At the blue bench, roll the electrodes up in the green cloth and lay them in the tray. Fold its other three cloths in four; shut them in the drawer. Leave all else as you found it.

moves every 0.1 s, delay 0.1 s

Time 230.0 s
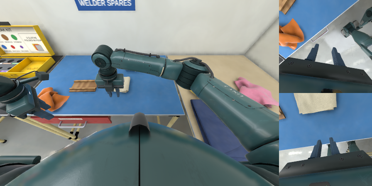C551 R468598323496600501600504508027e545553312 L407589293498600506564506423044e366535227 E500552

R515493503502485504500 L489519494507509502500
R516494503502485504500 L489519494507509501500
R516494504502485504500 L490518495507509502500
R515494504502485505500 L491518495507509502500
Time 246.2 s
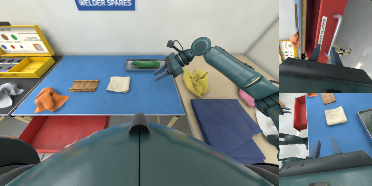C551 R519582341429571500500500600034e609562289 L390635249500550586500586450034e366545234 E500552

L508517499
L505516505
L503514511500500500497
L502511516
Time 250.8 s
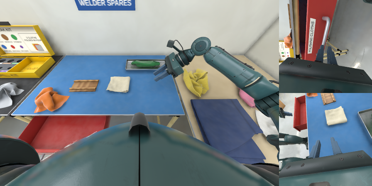C551 R519582341429571500500500600034e609562289 L393639247500554584500584446019e366548234 E500552

L493467508491499501500
L494475517489498502504
L494480531488497503500
L494482542488497503504
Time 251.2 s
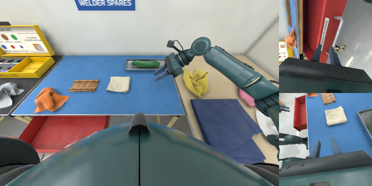C551 R519582341429571500500500600034e609562289 L390628252497565576500576435027e366529233 E500552

L496484547488497502500
L497485547488497502503
L498486542488497502500
L498487534488496501500
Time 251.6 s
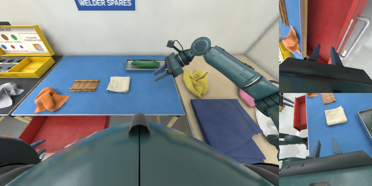C551 R519582341429571500500500600034e609562289 L388621272490577563500563423034e370509231 E500552

L499487526488494499500
L501488520488491497500
L502489517488490496500
L503490515488490496500
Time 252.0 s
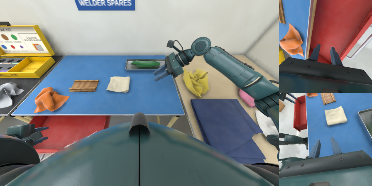C551 R519582341429571500500500600034e609562289 L388616283487587547510548413034e375500236 E500552

L503489514488490497500
L504488512489490496500
L507486511489490495500
L509485511490490495500
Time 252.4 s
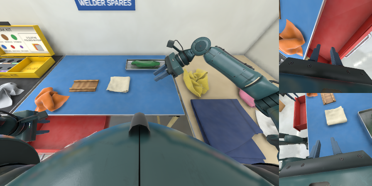C551 R519582341429571500500500600034e609562289 L390611288487595529525532409034e384488253 E500552

L510488509493492496500e531482523
L510491506496495497500e514491504
L509492504497496498500e504494494
L509492504497495498500e500496492
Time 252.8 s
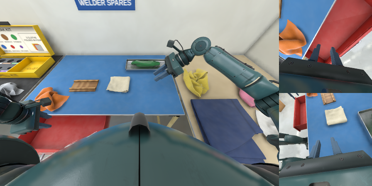C551 R519582341429571500500500600034e609562289 L395606292489598518536521409034e398480264 E500552

L510492504497495497500e498497491
L515489504496494496500e499496490
L522486505495493496500e494498484
L527484505494493495500e486504479
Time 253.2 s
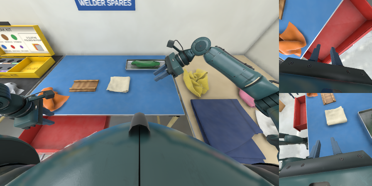C551 R519582341429571500500500600034e609562289 L400602294492599512544515412034e398478260 E500552

L529483504493492495500e480510479
L531481504493492495500e479513484
L527484503495493496500e482514490
L520488503496495497500e486512495
